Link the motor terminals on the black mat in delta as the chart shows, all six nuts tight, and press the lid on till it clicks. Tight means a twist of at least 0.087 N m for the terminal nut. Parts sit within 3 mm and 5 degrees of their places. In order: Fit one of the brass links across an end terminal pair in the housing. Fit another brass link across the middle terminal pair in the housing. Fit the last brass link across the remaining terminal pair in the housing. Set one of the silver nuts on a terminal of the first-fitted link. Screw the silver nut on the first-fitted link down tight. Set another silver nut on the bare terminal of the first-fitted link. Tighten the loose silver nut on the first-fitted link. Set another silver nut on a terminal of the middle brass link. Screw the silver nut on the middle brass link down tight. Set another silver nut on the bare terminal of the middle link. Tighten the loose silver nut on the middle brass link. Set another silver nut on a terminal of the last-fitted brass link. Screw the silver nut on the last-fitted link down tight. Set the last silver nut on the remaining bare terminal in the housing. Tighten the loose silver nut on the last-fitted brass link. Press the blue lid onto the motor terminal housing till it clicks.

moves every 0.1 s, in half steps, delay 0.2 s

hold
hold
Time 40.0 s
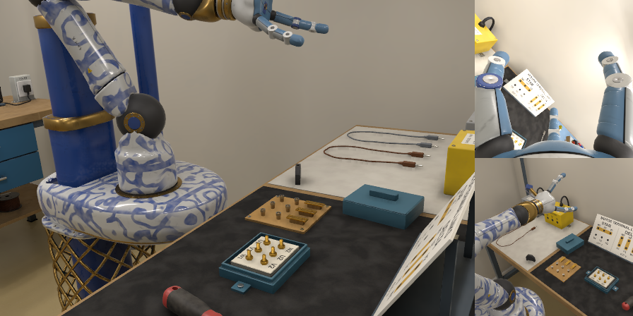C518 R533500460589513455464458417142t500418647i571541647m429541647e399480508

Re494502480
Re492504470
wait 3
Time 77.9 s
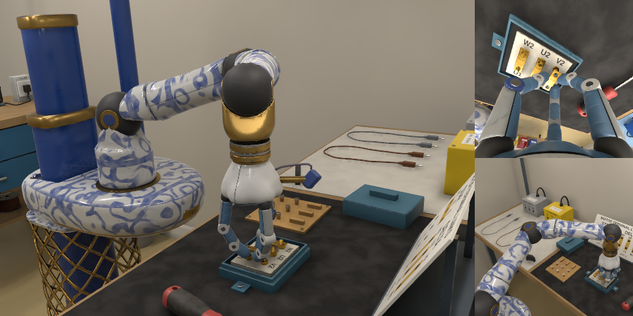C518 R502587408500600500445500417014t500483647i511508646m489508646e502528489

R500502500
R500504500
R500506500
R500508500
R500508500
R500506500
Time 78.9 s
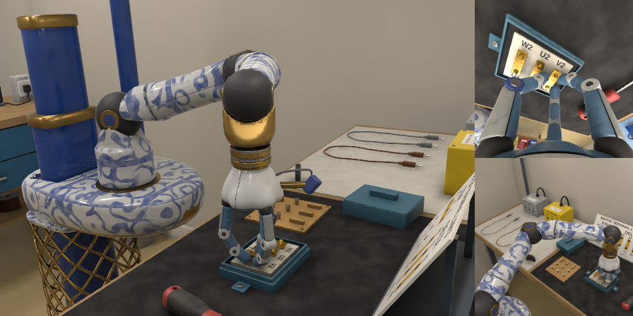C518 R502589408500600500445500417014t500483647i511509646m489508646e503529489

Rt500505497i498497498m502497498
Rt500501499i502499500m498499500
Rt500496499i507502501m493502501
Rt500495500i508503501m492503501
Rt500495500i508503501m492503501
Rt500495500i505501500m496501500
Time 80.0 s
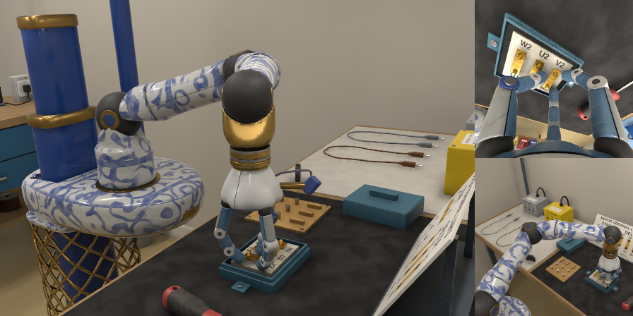C518 R501590408500600500444500417029t500479645i520511646m480511646e503529489

hold
Rt500492502
R502494502t500501501i496498500m504498500
R502484502t500502501
R502472506500494500500t500503501i496498500m504498500e500494508
R502466512500484500500t500502500i496498499m503498499
R508470530500464500500t500508497i489494495m511494495
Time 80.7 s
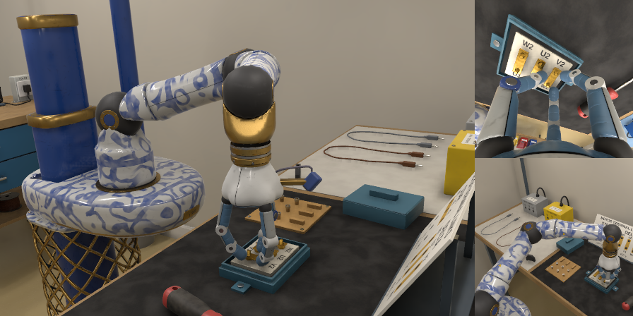C518 R502587408500600500446500416022t500481646i517510647m483509646e502528490

R513484558500440500500t500502499i498499499m502499499
R519496584500422500500t500505498i494497497m506497497e511474582
R525500598500416500500t500497502i505503503m495503503e509476596
R525500604502416502500e501476602
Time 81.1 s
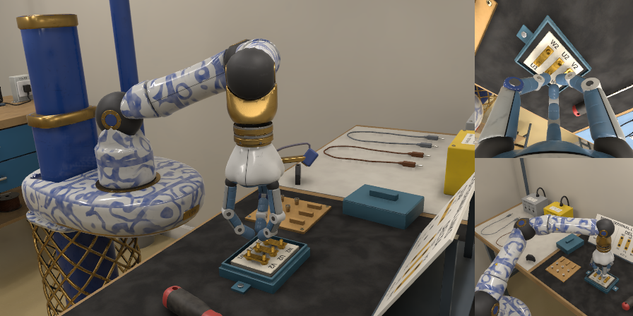C518 R504583419501600499482500402010t500485645i511506644m489506644e504522501

R527498608502418502500e493474602
R527500608502418502500e485472602
R527500608502416502500e477470600
R525500608502416502500e469472596
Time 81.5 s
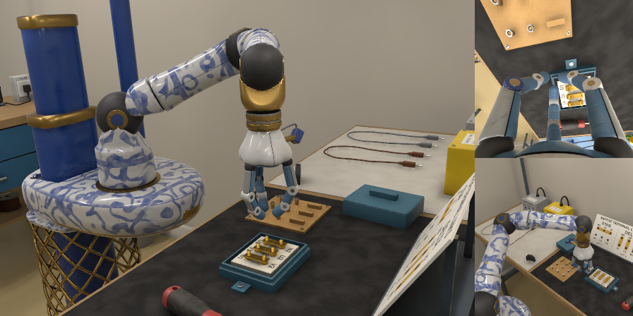C518 R510583441500600499541499409018t500483647i515509647m485509647e502517523

R525500608502418500500e463474592
R527500606502416500500e457472586
R525500600500418500500e455474576
R521506582500424502500e461480558
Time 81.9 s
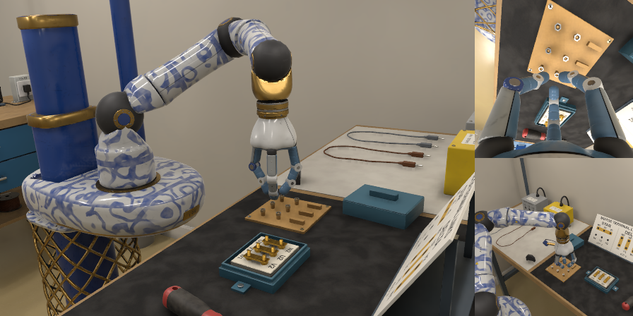C518 R515583464500600500586499448019t500483647i515509647m485509647e495511543

R513518558502438502500e474486534
R508524532502458500500e486494516
R504520512502480500500
R502512502
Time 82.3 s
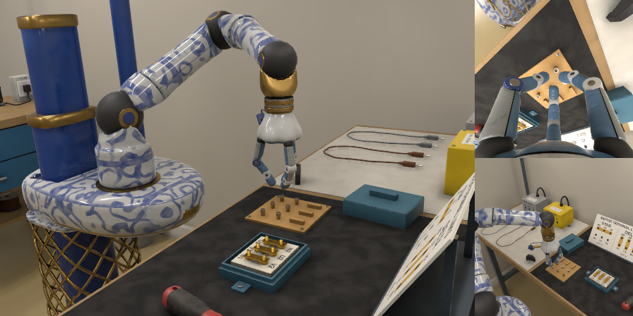C518 R518586477500600500600500491019t500483647i515509647m485509647e489508552

hold
hold
hold
R500502498
R500506496
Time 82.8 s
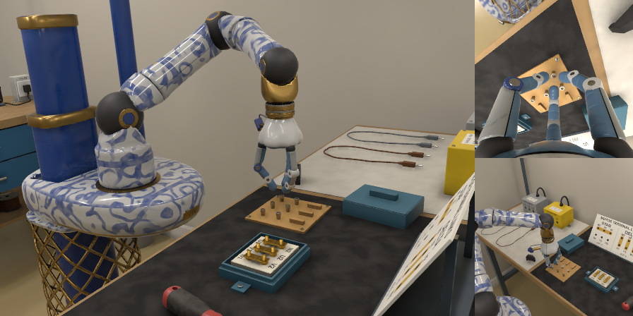C518 R519587477500600500600500493019t500483647i515509647m485509647e489509551

R500514498
R500518500
R500520500
R500520498
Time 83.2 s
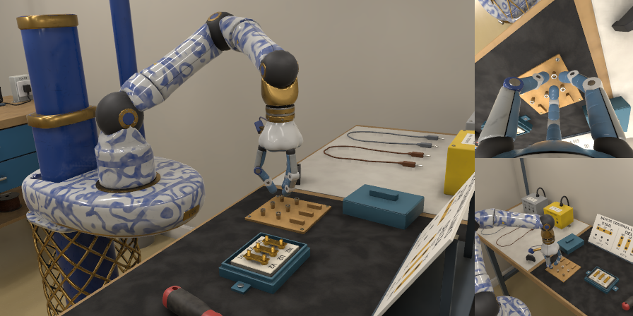C518 R519590477500600500600500493019t500483647i515509647m485509647e490509551

R498516500
R498510500
hold
hold
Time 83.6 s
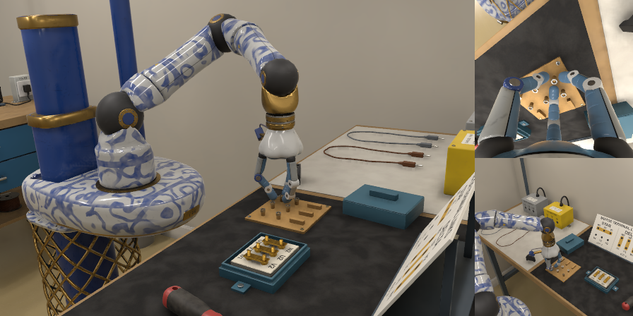C518 R518593477500600500600500493019t500483647i515509647m485509647e491510550

hold
Rt500505500i495497500m504497500
hold
Rt500505500m505497500
Rt500503499i496497498m505498498
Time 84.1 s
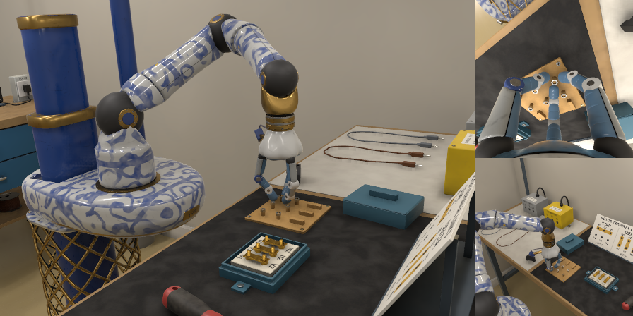C518 R518593477500600500600500493012t500486647i512507647m487507647e491510550

Rt500501500i499499500m502499500
Rt500503499i495497498m504498498
Rt500504498i494497497m505497497
Rm505497497
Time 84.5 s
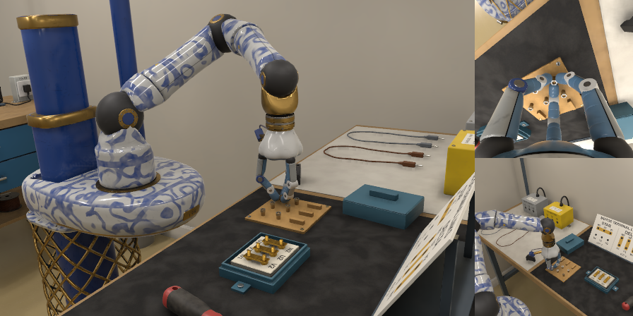C518 R519593477500600500600500493008t500488647i511506647m490506647e491510550

Ri495498498m503498499
Rt500503499i496498498m503498499
Ri495497498m504498498
hold
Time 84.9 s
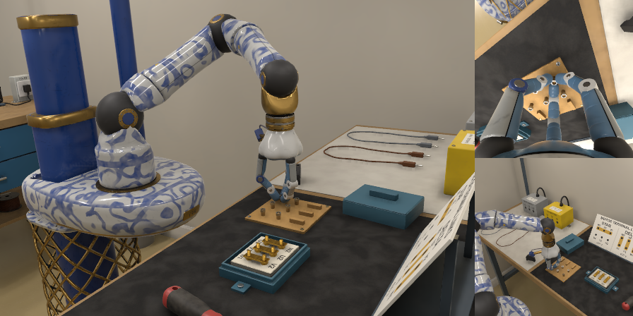C518 R519593477500600500600500493006t500489646i510506647m490506647e491510550

Ri496498498m503498498
R500496500t500502499i497498498m502499499
R500492500t500501499m501499499
R500482500i498499499
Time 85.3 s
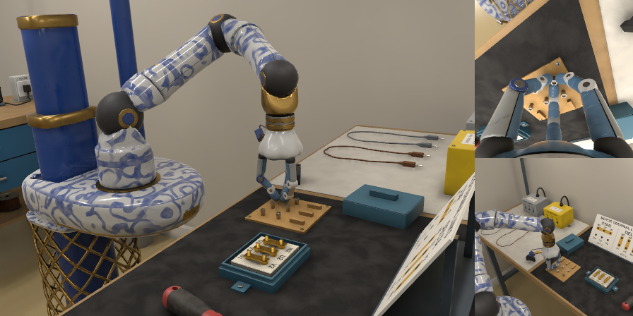C518 R519593477500600500600500493007t500489646i510506647m490506646e490510550

R500470500e494492504
R496462490500488500500t500504499i496498498m505498498e494486494
R494456470500468500500t500504498i495497497m506497497e494474476
R489464442500452500500t500504498i494497497e501468450
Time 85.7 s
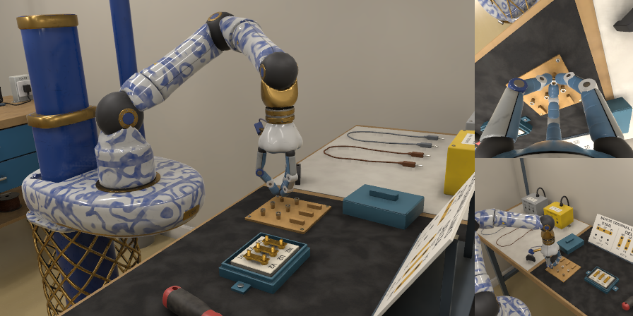C518 R518588476500600500600500496007t500489646i510506647m490506646e489508550

R483480416500442500500i495497497m504497498e509470424
R479494398500438500500e515476408
R477496390500436500500m505497498e513482402
R475498390498436500500e509486400
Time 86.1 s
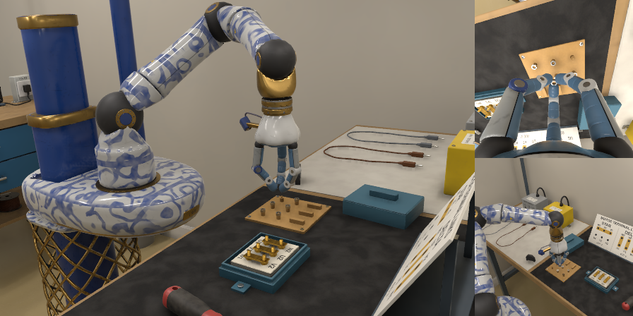C518 R515583460500600501594500535006t500489646i509506646m490505646e491502536

R477500392498436500500e505492402
R477498392498436498500e503498402
R477498394498436500500e499502404
R481504410498438500500e495504416
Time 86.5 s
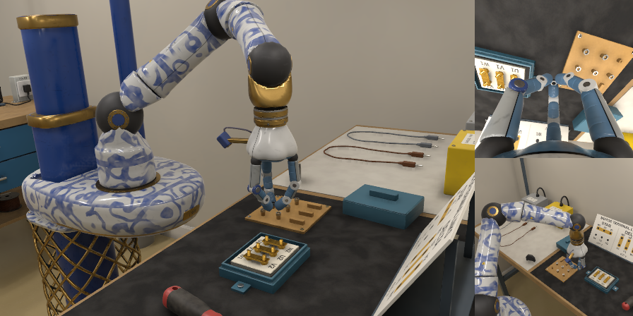C518 R510583438500600501568500573006t500489646i509506646m490505647e492500514

R487512436498448500500e495506440
R492516464498464498500e498508466
R498516486e500506486
R500512498
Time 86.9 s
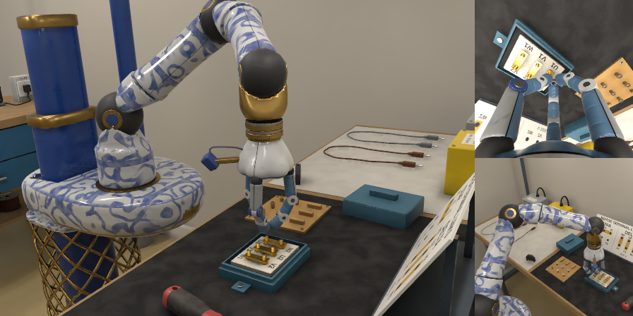C518 R507585423500600500537500593006t500489646i509506646m490505647e492502500

R500506502500500500500
hold
hold
hold
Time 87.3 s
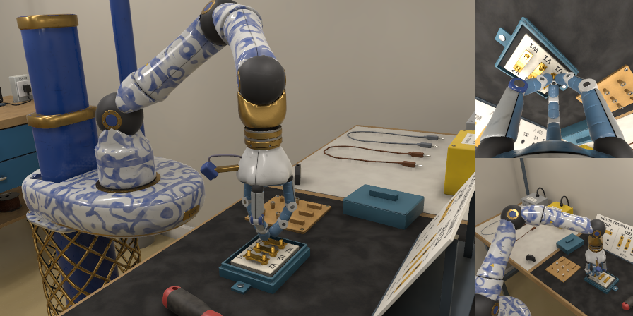C518 R507586423500600500535500594006t500489646i509506646m490505647e492502500

R498500498
R498502498
R498506498
R500508500
R500506500t500503499i496497498m506498497
R500504500
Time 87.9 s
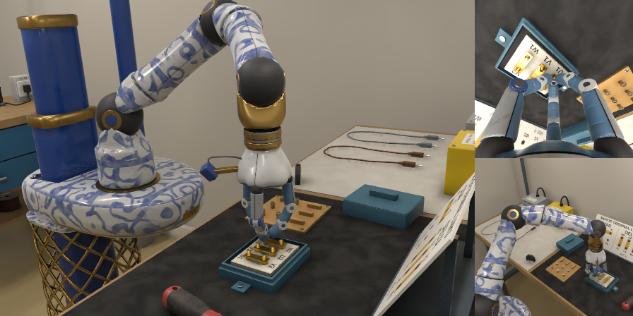C518 R507587423500600500535500594006t500489646i509506646m490505647e492503499

hold
Rm504498498
hold
hold
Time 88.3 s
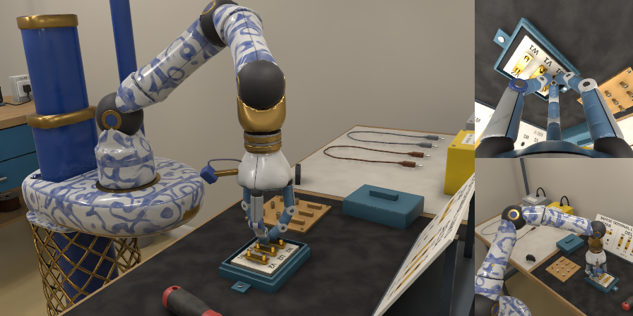C518 R507588422500600500535500594006t500489646i510505646m491505646e492503499

Rt500502499i498499499m502499499
Rt500500499i500500501m501500500
Rt500499500i501500500m499501500
Rt500498500i501501499m498501500
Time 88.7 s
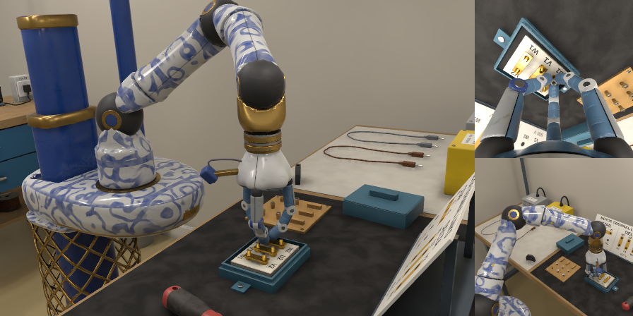C518 R507588423500600500535500594007t500488646i511506647m490505646e492503499

Rt500498500i502501499
Rt500497500m498502500
Rt500498500i502501500m497502500
Rm497502501
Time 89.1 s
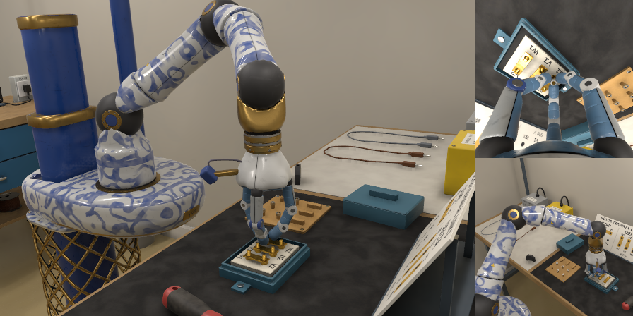C518 R507588423500600500535500594011t500486646i512506646m489506645e492503499

R500496500
R502492500m498501501
R502492500
R502494500
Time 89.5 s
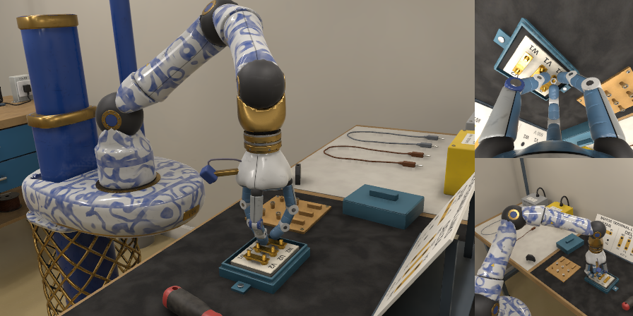C518 R507587423500600500535500594015t500484646i513507646m487508646e492503499

Ri500501500
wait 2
Rt500504500i497498500m504498500
Rt500502499i498499499m502499499
Rt500501500i499499500m501499500
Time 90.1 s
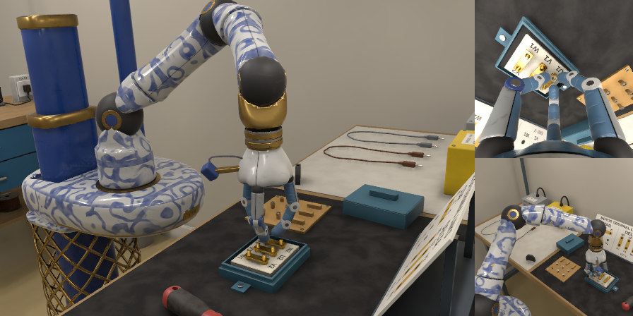C518 R507587423500600500535500594015t500485646i513508646m486508646e492502499

Rt500501500i499499500m501499500
Rt500502500i498499500m502499500
Rt500499500i500500501m500501500
Rt500501499i498499499m502499499
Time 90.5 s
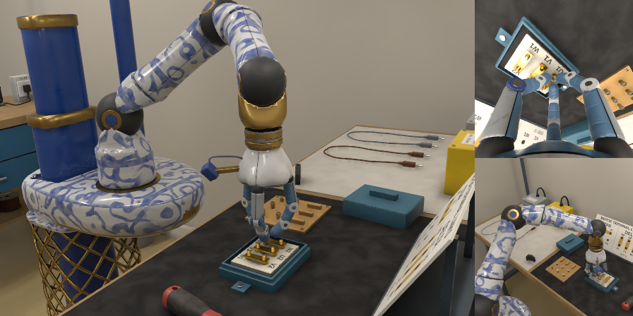C518 R507587423500600500535500594009t500488646i511506646m489506646e492502499

Rm502499499
Rt500502500
hold
Rt500499501i501500501m499500501
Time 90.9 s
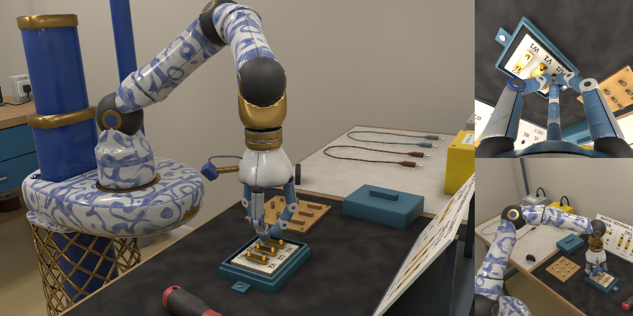C518 R507587423500600500535500594006t500488645i510506645m491506645e492502499

Rt500500499i499499500m501499500
hold
Rt500501499i498499499
Rt500500501
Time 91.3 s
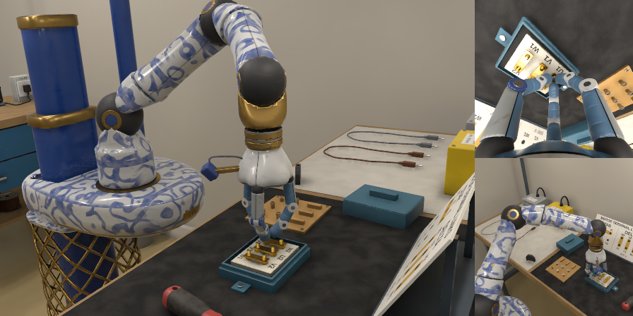C518 R507587423500600500535500594005t500489646i509505645m491505645e492502499

Rt500500501i499500500
Rt500498501i502501501m498501501
Rt500496501i504503501m495503501
Rt500495501i505503501m495503501
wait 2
R500500500
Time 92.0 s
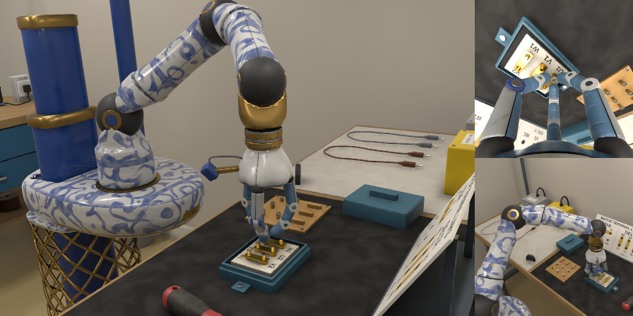C518 R507587423500600500535500594015t500484647i513508647m487507646e492502499

hold
R498500500
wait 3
R500500500500472500500t500506500i495497500m504498500
R500500500500450500500
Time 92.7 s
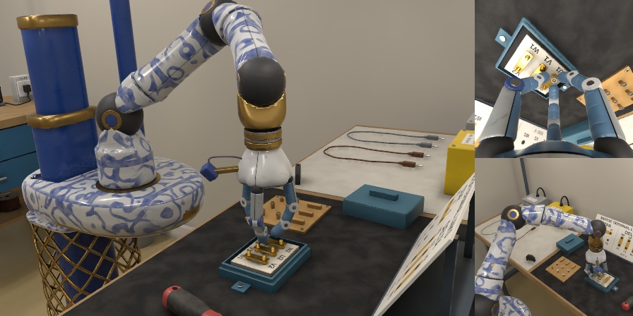C518 R507587423500600500535500594016t500484647i514508647m486508647e492502499

R500502500500460500500t500506500i495497500m504497500e484482492
R500502500500488500500t500506500i495497500m505497500
R500504500500514500500t500501500i499499500m502499500
R500508502500534500500t500504498i495497497m505497497
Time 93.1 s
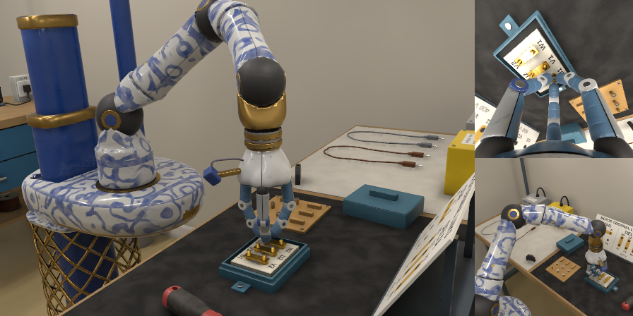C518 R507587422500600500512500599007t500489647i510506647m490506647e489499498

R500508502500566500500t500507496i490495494m509495494
R500506502500596500500t500510494i487493492m511493492
R500504500500610500500i488494493m510494494e526530512
R500506500500612500500
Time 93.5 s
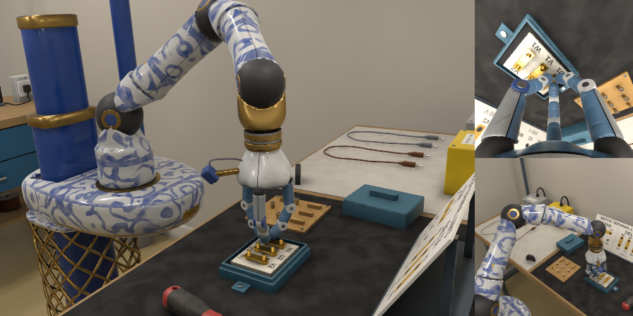C518 R507587423500600500544500590004t500490647i509505647m491505646e491501499

R500508500500614500500t500503498i495497497m504497498e528536510
R500508500502614500500t500502499i495497497m505497497e526536508
R500510500502614500500i493496497m506497497e524536506
R500510500500614500500t500504499i492496496m507496496e522534506
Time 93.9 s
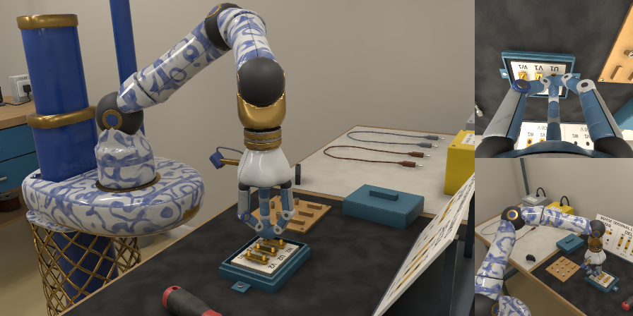C518 R507587423500600500595500531000t500495644i506504645m493504645e496508502

R500510500500614500500t500505498i491495495m508495495e520534506
R500510500500614500500e520534504
R500510500500614500500e518532504
R500510500500612500500e518534502
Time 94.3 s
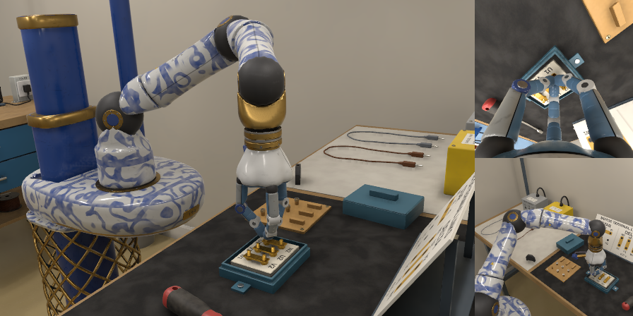C518 R507587423500600500588500453000t500495644i506504645m493504645e500514503

R500510500500614500500e516534502
R500510500500614500500e516534502
R500510500500614500500e514532500
R500510500500614500500e512530500
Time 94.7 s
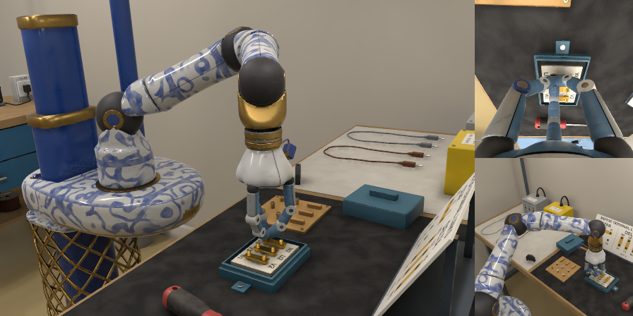C518 R507587423500600500527500404000t500495644i506504645m493505645e503520504

R500510500500614498500e512530500
R500510500500614500500e512530500
R500510500500612500500e510528500
R500510500500614500500e510530500
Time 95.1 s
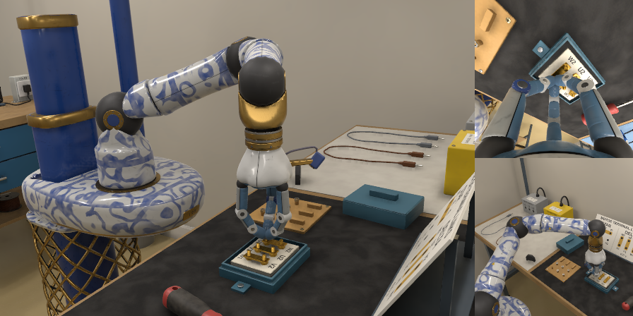C518 R507587423500600500449500414000t500495644i506504645m493504645e505525504

R498510502500614500500e508526500
R500510502502614500500e508526498
R500510502502614500500e508528498
R500510502500614500500i491495495e506522500
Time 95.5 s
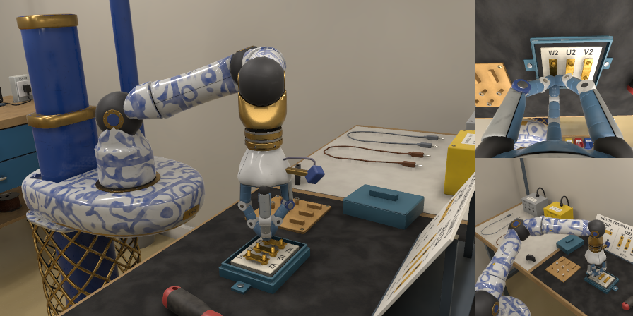C518 R507587422500600500403500477000t500495644i507504645m493504645e506529504

R500510502500612500500e506524500
R500510502500614500500e506524498
R500512502502614500500e506524498
R500512502502606500500e504520498
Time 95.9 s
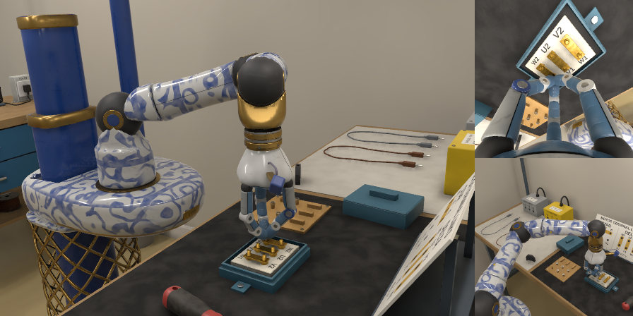C518 R507587422500600500416501554000t500494644i507504645m493504645e507533504

R500512500502568500500
R500510502500528502500
hold
hold
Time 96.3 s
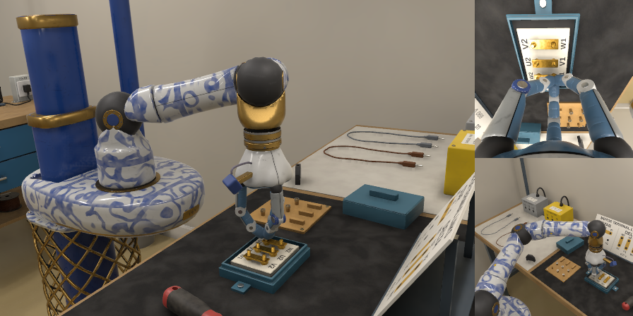C518 R507587422501600500461501592000t500494644i506504645m493504645e508535503

R500508500502500500500t500505498m508495496
R500504500502498500500t500501499i495497497m505497497
R500502502502490500500t500495501i502501500m498501500
R500502502500474500500t500491502i506503501m494503501
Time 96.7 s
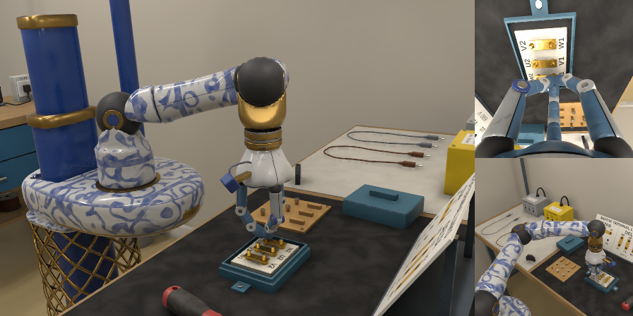C518 R507587422500600500462500592000t500494644i506504645m493504645e508535503

R500500500500438500500t500491503i506504502m494503502e500496502
R502500500500404500500t500492502
R502500500500388500500t500497501e496484502
R500500500500384500500i501500500m499501500
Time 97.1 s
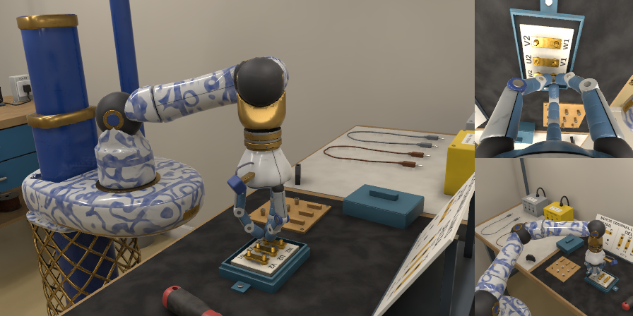C518 R507587423500600500435500576012t500485647i512507646m488507646e507533504

R498500500500384502500t500501500e496484502
R500498500500384500500
R500500500500384500500e496484502
R500500500500384500500
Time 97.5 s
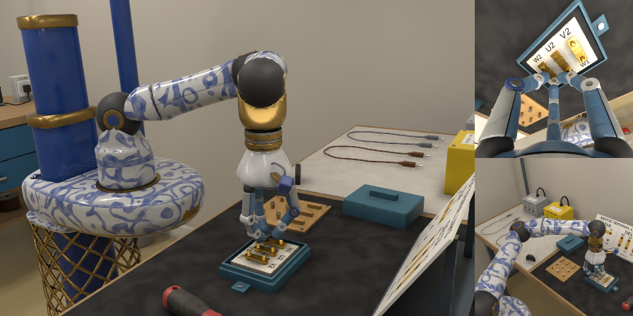C518 R507587423500600500400500503015t500484647i513507647m487508646e506529504

R500500500500384500500e494480502
R500498500500384500500
R498500500500384500500e490474500
R500500500500384500500e490476500
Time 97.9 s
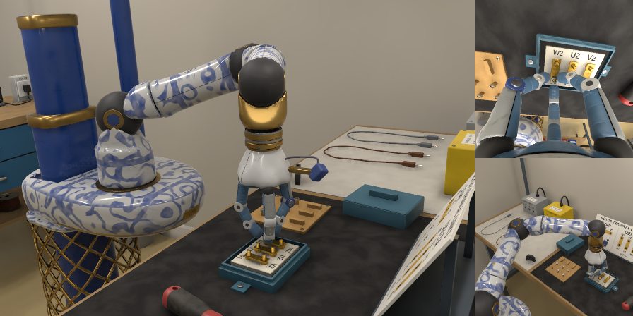C518 R507587423500600500431500428015t500484647i513507647m487508646e505524504

R500500498500384500500
R500498500500384500500e490476498
R500498500500384500500
R500500500500384502500e488474498
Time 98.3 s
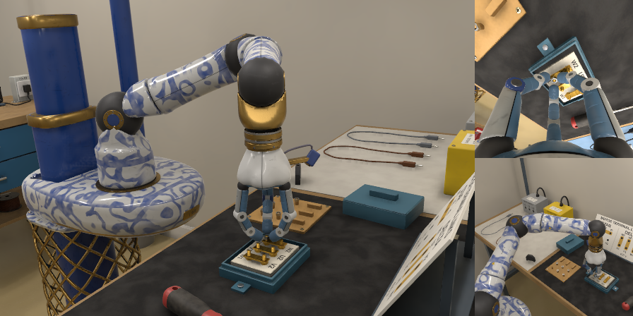C518 R507587423500600500507500400015t500484647i513507647m487508646e503519504

R500500500500384500500
R500500500500384500500e484474496
R500498500500386500500
R500500500500384502500e484474494
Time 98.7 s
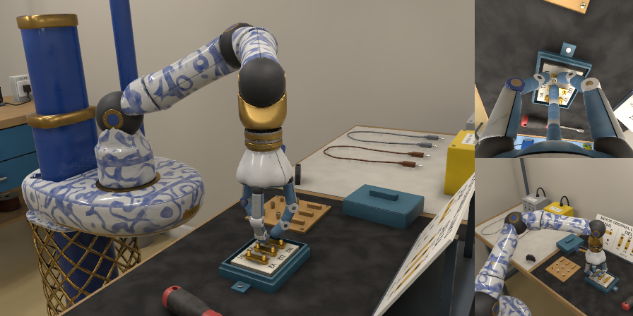C518 R507587423500600500579500438015t500484647i513507647m487508646e499513503

R500498500500384500500
R500500500500384500500e480472492
R498500500500384500500
R500500498500384500500e480474492
